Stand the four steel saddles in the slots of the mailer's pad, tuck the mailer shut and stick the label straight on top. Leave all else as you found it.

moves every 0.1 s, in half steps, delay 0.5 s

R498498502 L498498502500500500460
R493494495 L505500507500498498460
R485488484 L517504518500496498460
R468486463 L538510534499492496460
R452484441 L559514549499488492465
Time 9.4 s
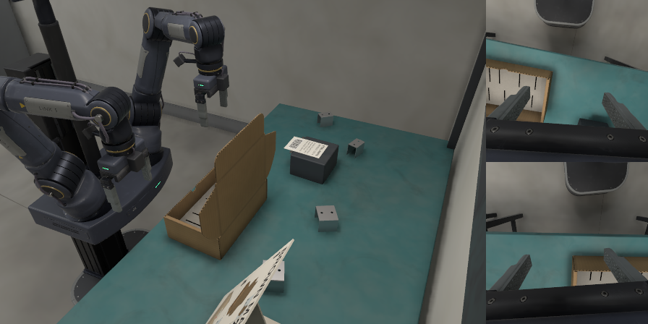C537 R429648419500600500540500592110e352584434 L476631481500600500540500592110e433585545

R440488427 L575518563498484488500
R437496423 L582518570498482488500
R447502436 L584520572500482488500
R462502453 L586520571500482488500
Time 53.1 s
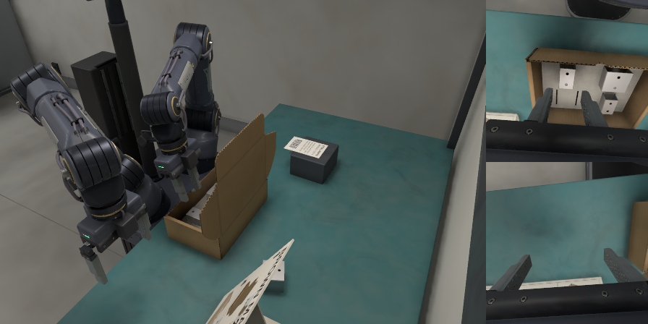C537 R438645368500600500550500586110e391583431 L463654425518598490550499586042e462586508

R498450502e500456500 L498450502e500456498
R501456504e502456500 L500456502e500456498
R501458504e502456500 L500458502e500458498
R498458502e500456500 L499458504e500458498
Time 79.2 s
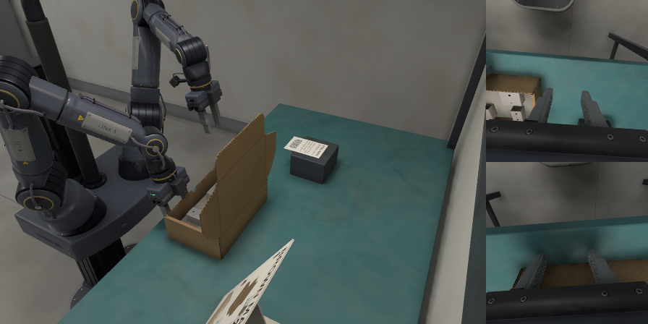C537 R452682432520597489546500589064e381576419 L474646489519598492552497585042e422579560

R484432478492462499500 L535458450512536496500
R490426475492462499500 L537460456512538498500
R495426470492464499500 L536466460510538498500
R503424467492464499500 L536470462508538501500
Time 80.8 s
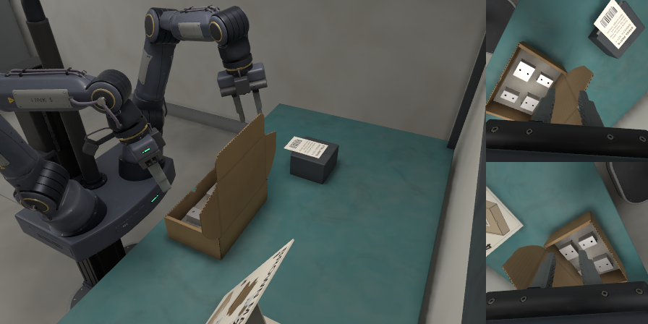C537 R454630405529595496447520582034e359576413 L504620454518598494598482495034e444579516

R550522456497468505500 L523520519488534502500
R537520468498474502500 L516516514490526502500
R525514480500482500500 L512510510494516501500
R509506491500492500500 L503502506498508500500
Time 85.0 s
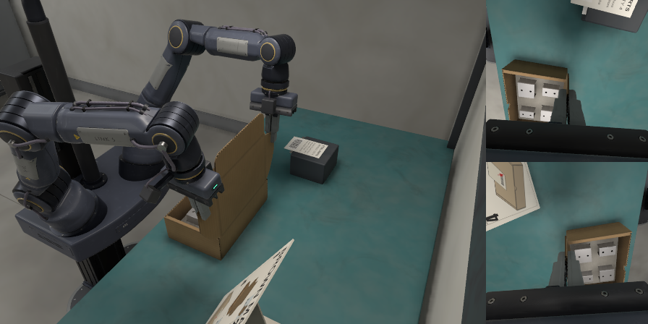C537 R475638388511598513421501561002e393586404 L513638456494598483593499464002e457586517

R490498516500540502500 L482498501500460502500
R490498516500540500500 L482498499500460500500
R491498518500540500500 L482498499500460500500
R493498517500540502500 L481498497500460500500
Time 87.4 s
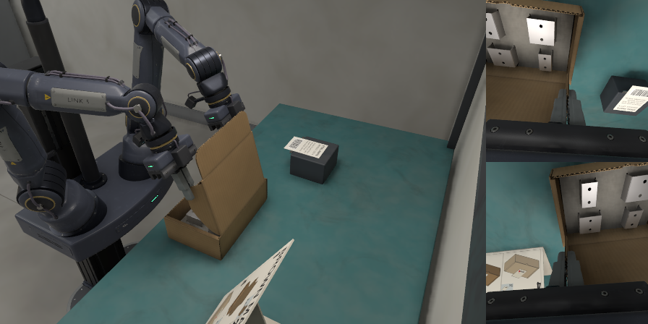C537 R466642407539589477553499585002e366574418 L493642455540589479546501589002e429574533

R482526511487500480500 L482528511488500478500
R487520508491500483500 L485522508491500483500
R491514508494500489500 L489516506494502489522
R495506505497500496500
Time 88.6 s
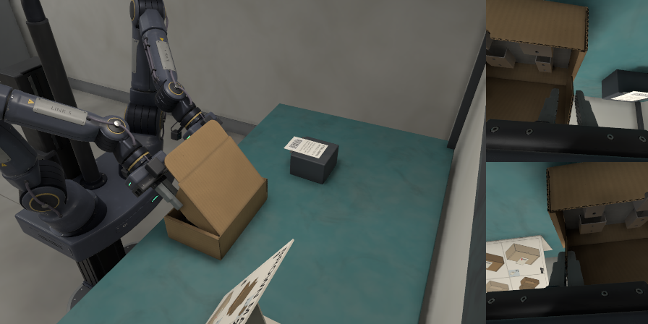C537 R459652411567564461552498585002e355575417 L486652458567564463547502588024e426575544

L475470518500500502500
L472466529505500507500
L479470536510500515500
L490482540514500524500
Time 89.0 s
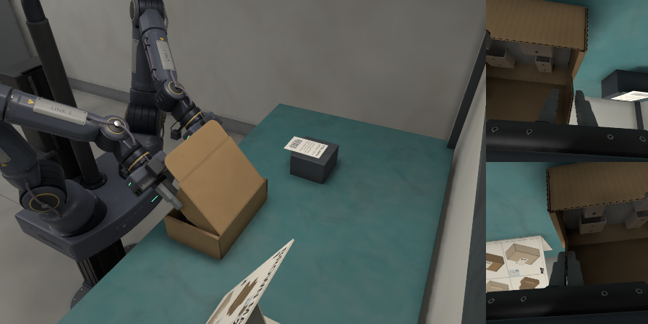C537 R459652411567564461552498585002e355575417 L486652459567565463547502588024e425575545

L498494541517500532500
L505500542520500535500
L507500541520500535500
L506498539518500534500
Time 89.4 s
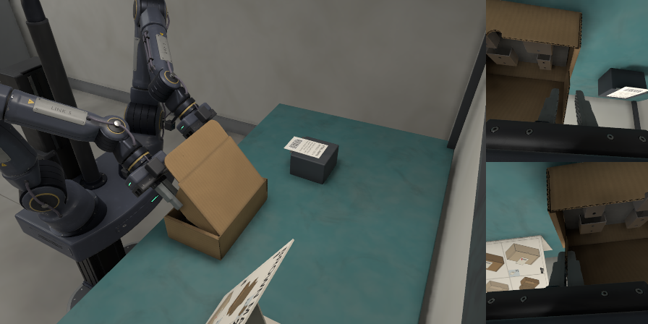C537 R459652411567564461552498585002e355575417 L481646464564569466547501589024e425578555

L508496535514498534506
L514490524505494534500
L518484511497490533500
L522478500489488532500
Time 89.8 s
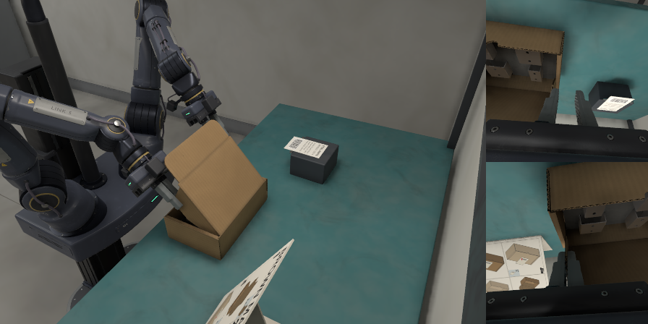C537 R459652411566564461552498585002e354575417 L482645472545586475546501589024e425579557

L525476492483486531500
L527474490481484531500
L527474490481484531500
L527472490482484529500
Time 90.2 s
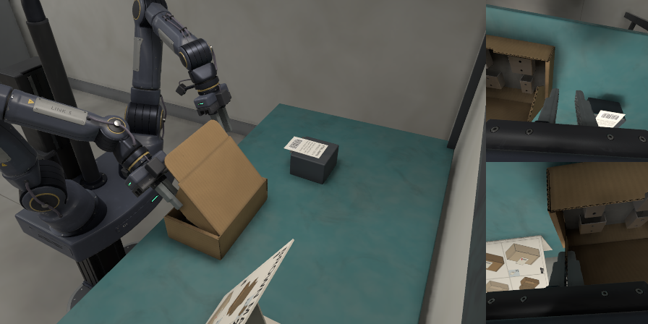C537 R459652411566564461552498585002e354575417 L484643477524595480542508590030e425577552

L527472490482484529500
L527472490483484531500e526498445
L527472490481484531500
L520474489481486531500
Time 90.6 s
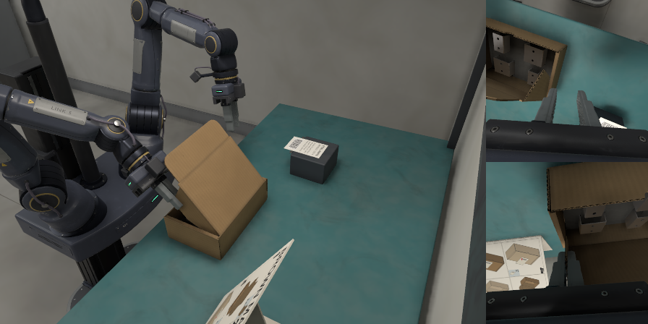C537 R459652411566564461552498585002e354575417 L490638475504595470528528592030e428575543

L513480492480486529500
L501486494478488530500
L489490496476490530500
L483494497476492530500
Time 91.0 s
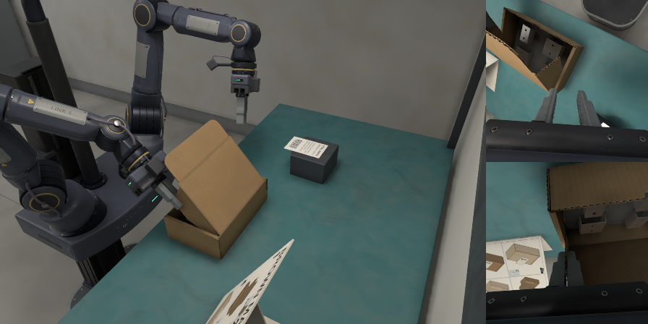C537 R459652411566564461552498585002e354575417 L496632473488590458510543590030e433575533

L479496497476492530500
L479496497475492532500
L479494497474494530500
L481496497476492530500
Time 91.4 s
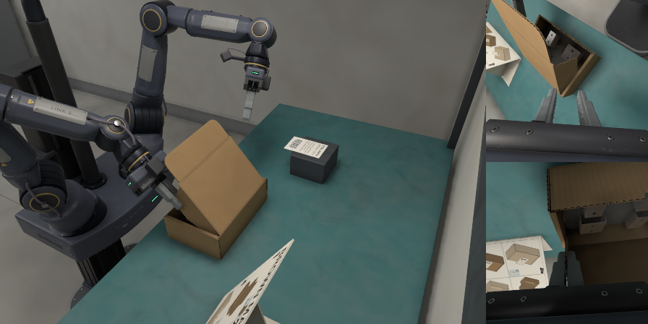C537 R459652411566564461552498585002e354575417 L497629471474578443491557582030e438576529

L481496497476492530500
L482494499476492530500
L482494501476494528500
L488496500484496517500
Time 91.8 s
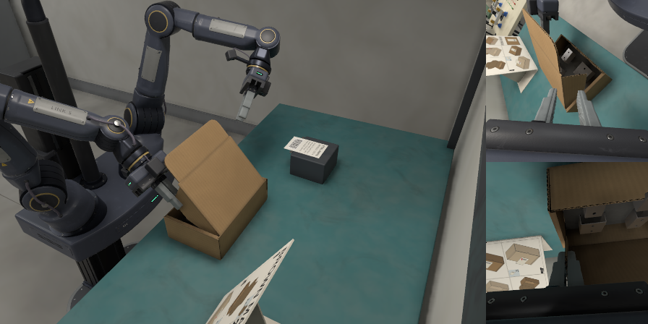C537 R459652411566564461552498585002e354575417 L493628470462560429473566570030e441577530

hold
hold
hold
L492496501492498513500
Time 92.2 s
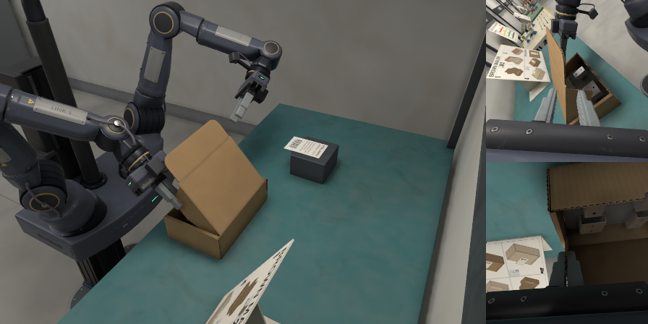C537 R459652411566564461552498585002e354575417 L490628470456538419456569557030e444578532

L486494500482494525500
L484494501476492530500
L486494500478492526500
L488496500483494521500
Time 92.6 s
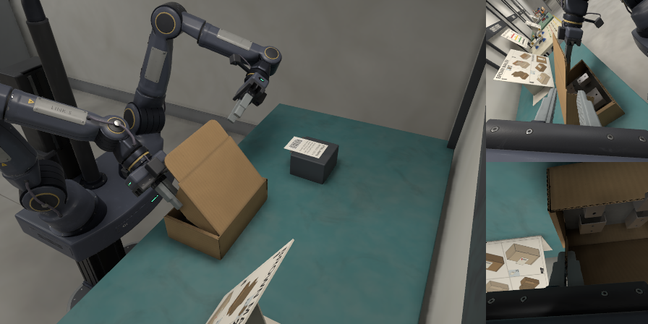C537 R459652411566564461552498585002e354575417 L489628470456535417453570554030e444578532

L492496501490498514500
L494496501495500505500
L496498501
hold
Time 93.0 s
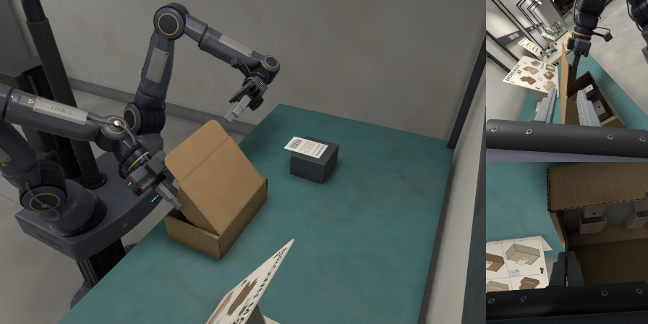C537 R459652411566564461552498585002e354575417 L487627470455514412438566542030e446579532

L498500500500500500500
hold
L493498495
L490500485e494498491
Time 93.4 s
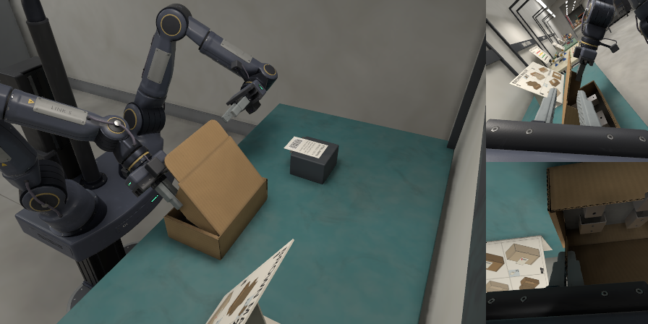C537 R459652411566564461552498585002e354575417 L486626470455507411434565538030e447580532

L481500473
L478502461
L473502458
L473502460
L479500467
L486500478
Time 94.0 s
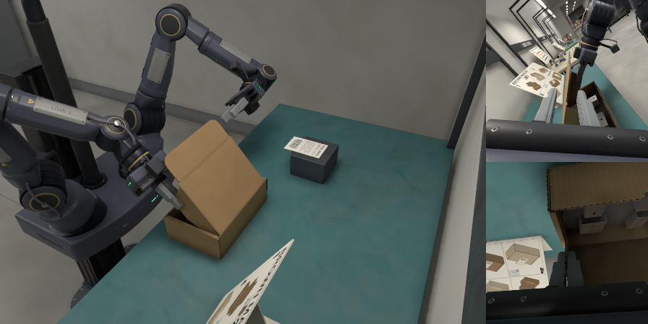C537 R459652411566564461552498585002e354575417 L485627467455507411434565538030e446579531

hold
L496500499
hold
L498498502500500500470
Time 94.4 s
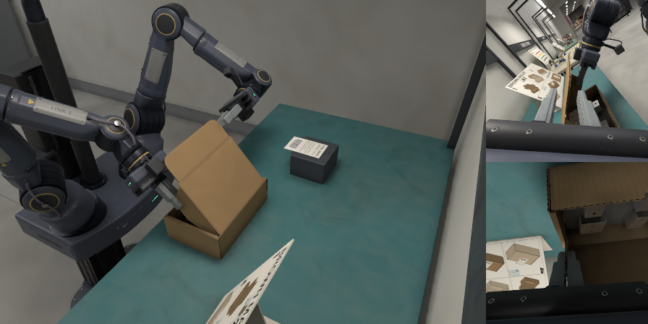C537 R459652411566564461552498585002e354575417 L480627459455507411434565538030e444579530

hold
hold
L498500500
hold
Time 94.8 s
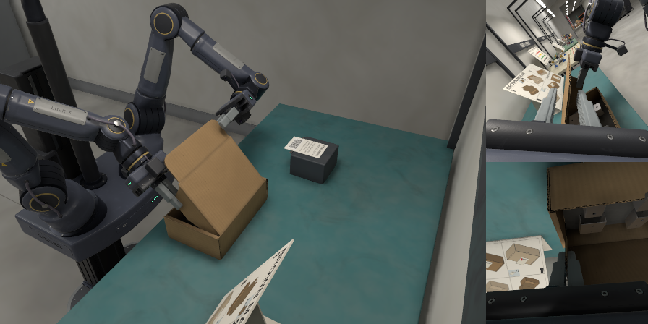C537 R459652411566564461552498585002e354575417 L479627457455507411434565538030e444578530

hold
hold
hold
R498502500500500502522 L498500500498500498500
L496502501495500493500
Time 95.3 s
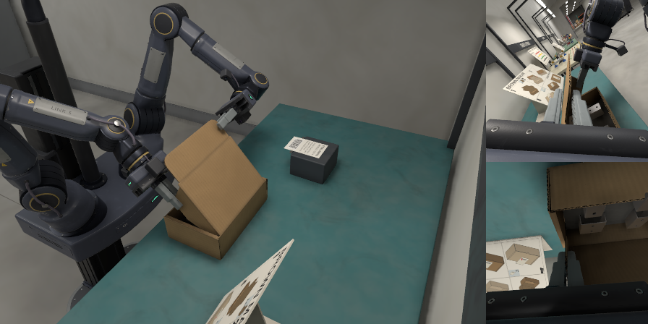C537 R459652411566564461552498585002e354575417 L479627457455507411434565538003e444578530

R496500503 L492504503491500483500
R493498505 L489508506486500474500
R483486509 L487512506483500468500
R470470513500498500500 L487514506480500465500
R456464503499492504500 L487514506480500465500
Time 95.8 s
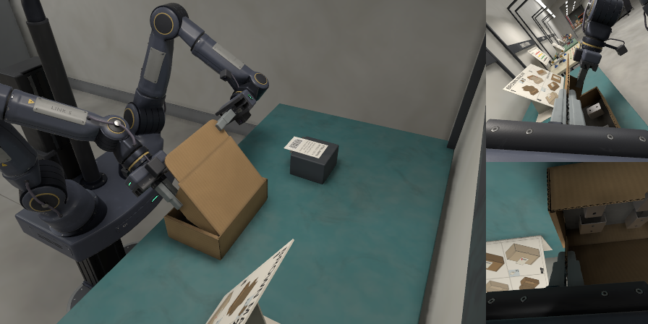C537 R459652411566564461552498585002e355575417 L479627457456507411435566537002e444578530

R443462483499486508500 L487516506480500463500
R439470463498480514500 L489516506478500463500
R443480448497472519500e417544461 L491516506478500461500
R460484454495468521540 L491516506480500461500
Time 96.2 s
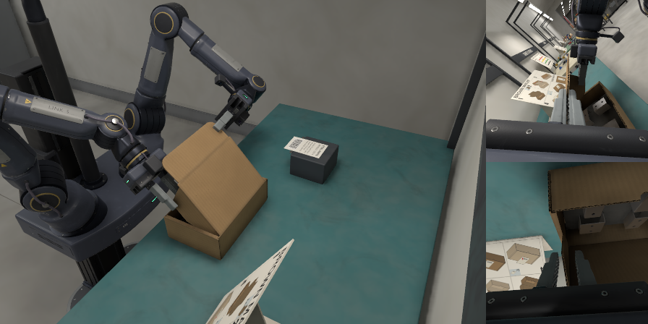C537 R456649412566564462552498586024e350576415 L477630458457505410450582528002e444578531

R477486473493466521540 L492516503480500463500
R492484491493466521540 L492518503480500463500e510504488
R500484500493464521540 L494518503478500461500
R502484502493464521540 L494518503480500463500
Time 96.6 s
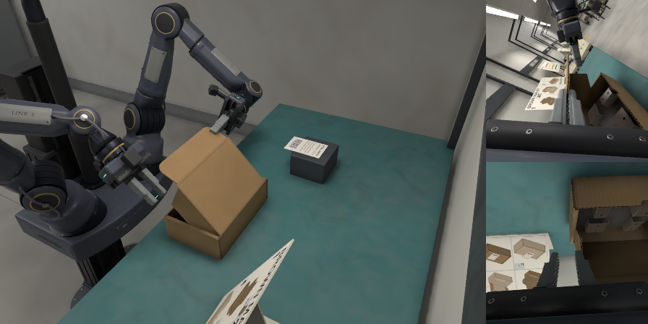C537 R445643406565570470539504592024e332583408 L475633459458503409473595515002e445579532

R503484504493466521528 L496516503480500463500
R503482504495466521500 L496516503480500461500
R503484504495466521500 L498518502480500461500
R503484504493464521500 L498518502480500463500
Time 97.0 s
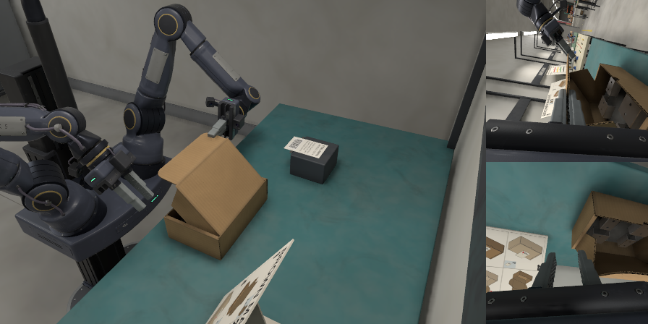C537 R442640402560578483514511598047e330586404 L474637460458500409499600501002e447580530

R503484508493466521500 L498516500480500463500
R508486513495466521500 L500516500480500463500
R516490522495466521500 L500516500480500463500
R523492529495466521500 L502516500480500461500
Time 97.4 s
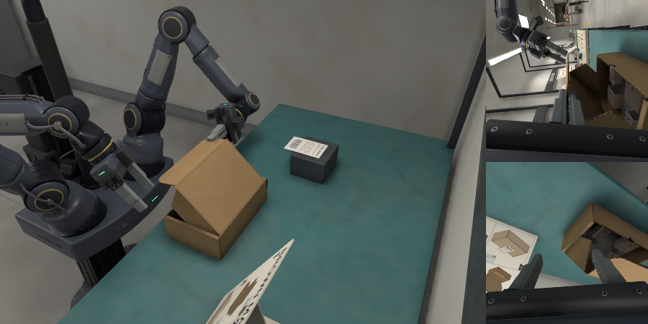C537 R443637403550586493488515598075e335583406 L473641460458498409524596486002e450581529

R526494536493466521500 L502514500480500461500e518512485
R528496538494466523500 L502512500480500463500
R531496540495466521500 L502512498480500465500
R531496540495466521500 L502510498483500468500
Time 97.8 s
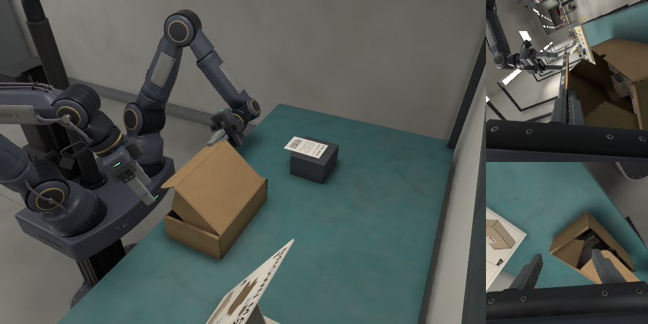C537 R445634405537593501462515591075e345578412 L473644460457495410547584473002e454584527

R530496538495464521500 L502508500488500478500
R531498542495466521500e582504546 L500504500494500487500
R536504549495468519500 L498500500497500492500
R542516560497472517500
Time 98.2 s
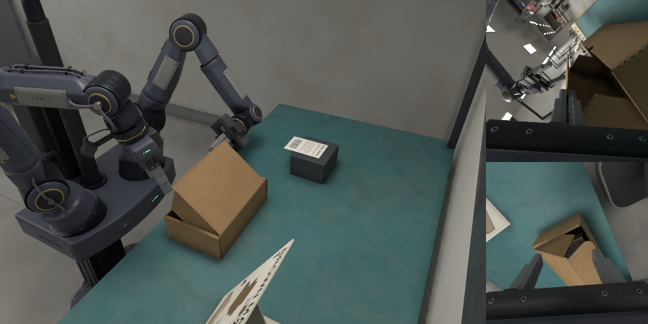C537 R451633413521598504439510579075e361573423 L474647459456493410566565463002e458586525

R547532565496476515500
R542546560498482511500
R531554544499490506500
R522554525500496502500
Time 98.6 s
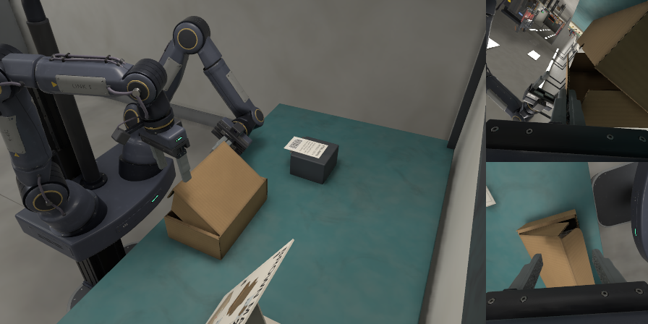C537 R458633421506600504421502561075e378574432 L475648459455493411573555459002e460587524

R513544508500498500500
R508526497
R505514495
R502508498
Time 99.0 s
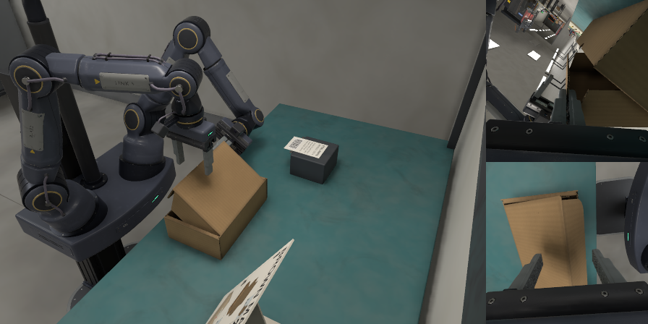C537 R467642433496600502413496550075e391577439 L475648459456492411573555459002e460587524

hold
hold
hold
hold
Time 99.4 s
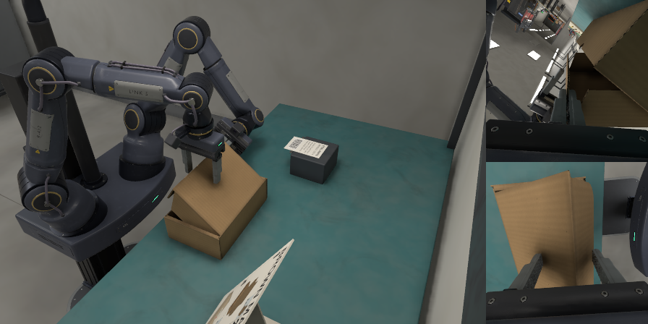C537 R470649434496600502413496549075e395578440 L475648459456492411573555459002e460587524

hold
hold
hold
L498498498500500498510
L498498498500500498508
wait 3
L498498500
L501498506
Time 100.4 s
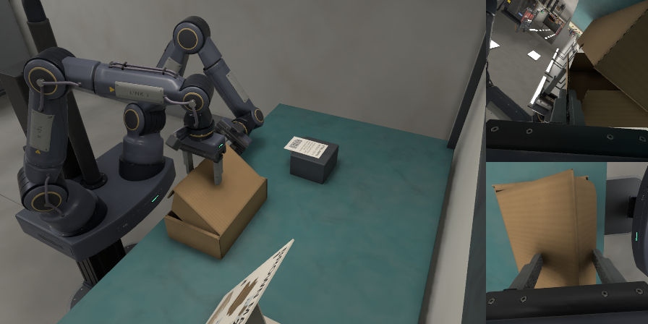C537 R470649434497600502413496549075e395579440 L475648459456492411573555459002e460587524

L507500517
L515502530502500500500
L525504543506500501500
L533502539513498504491
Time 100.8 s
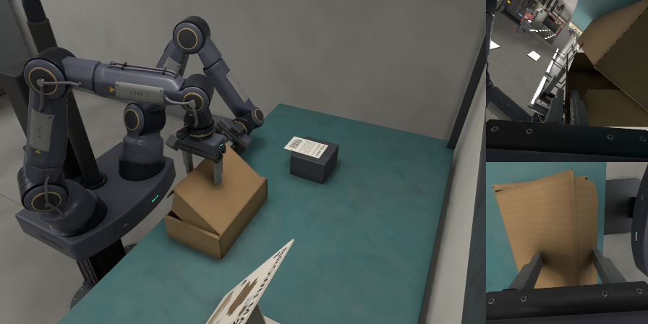C537 R470649434496600502413496549076e395579440 L475648459455493411573554459009e459587524

L539502526521494507500
L537502506530494507500
L536502494534494509500e482488489
L537500490538494510500
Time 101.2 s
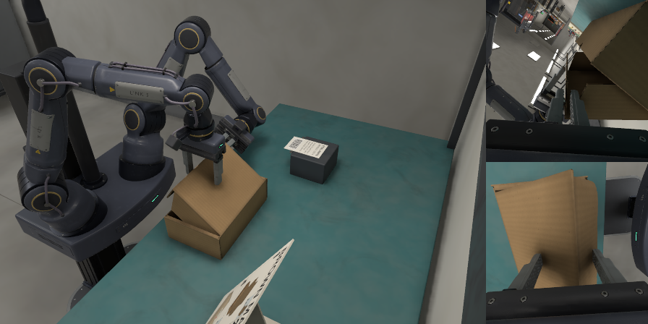C537 R470649434497600502413496549076e395579440 L478649464455494411573555460009e460588526

L535500490538492510500
L535500490536492510500
R498500498 L535502492536492510500
L535502492538494512500
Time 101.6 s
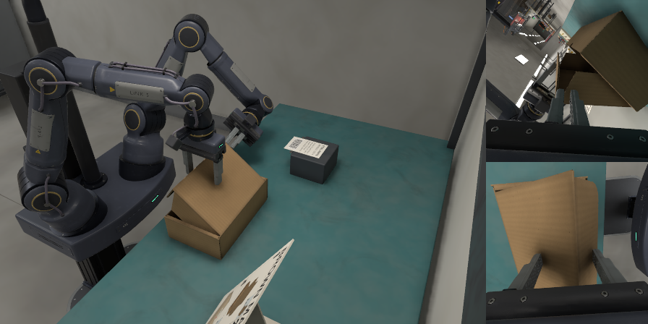C537 R470649434496600502413496549076e395579440 L486649467459509409571566474000e458586526

L535500492538492510500
L535500490536492510500
L535502488536492510500
L531504481538494510500
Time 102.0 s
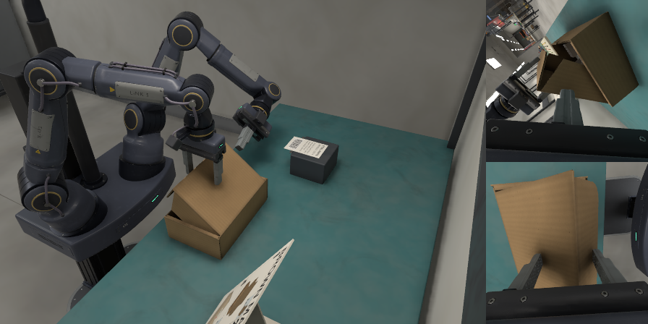C537 R470649434496600502413496549076e395579440 L494650466462530413566575496000e455584524

L528506471538494510500
L526510461536492510500
L523514454536492510500e514524435
L520514450538492510500
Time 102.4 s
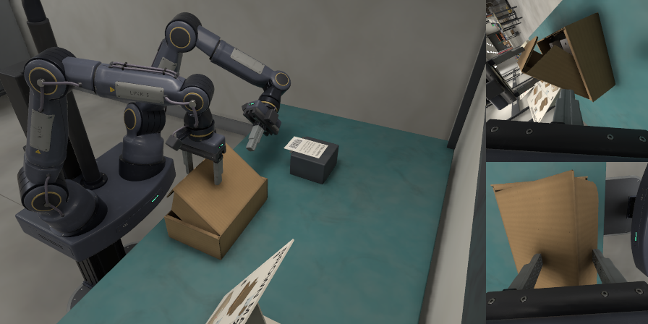C537 R470649434496600502413496549076e395579440 L502650464463549421559578520000e455585519

L520512448536494510500
L520514448536492510500
L516516447534492511500
L505520444530494507500
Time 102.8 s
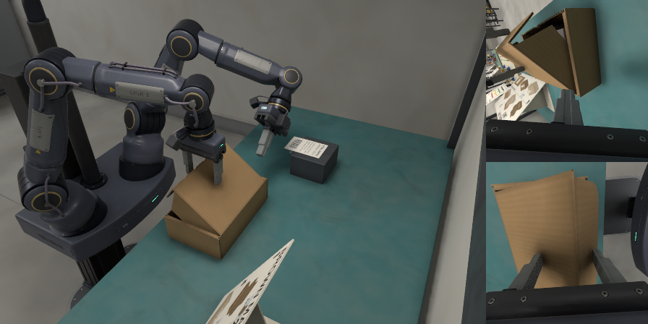C537 R470649434496600502413496549076e395579440 L508653457462566435552574544000e458588509

L490528435521496507500
L472538425513498504500
L457544422
L449546421e474512453
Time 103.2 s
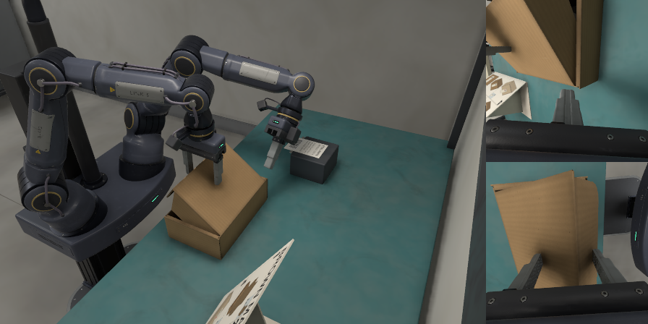C537 R470649434496600502413496549076e395579440 L512656446459577452544563564000e462596496

L445544424
L450536439
L457524460
R498504498 L471510482
